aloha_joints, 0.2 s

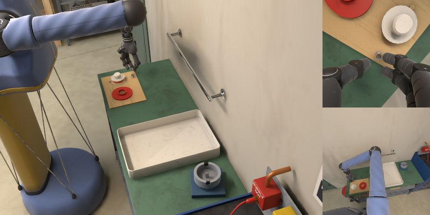R joints 95 -4 -111 104 -68 0 63, 546 227 87, -1 0 -100, -70 72 0, 22, tips 0 -23 177, 15 21 178, -15 22 178. Torso joints 727. Base. Camera 785 -1606 1281, -4 77 -64, 100 -1 -7
[1.664, -0.075, -1.946, 1.822, -1.180, 0.001, 1.105, 0.14, 0.000, -0.023, 0.177, 0.015, 0.021, 0.178, -0.015, 0.022, 0.178, 0.727, 0.000, 0.000, 0.000]

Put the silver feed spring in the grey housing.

[1.634, -0.082, -1.970, 1.805, -1.158, -0.030, 1.088, 0.14, 0.000, -0.022, 0.177, 0.015, 0.021, 0.178, -0.015, 0.021, 0.178, 0.727, 0.000, 0.000, 0.000]
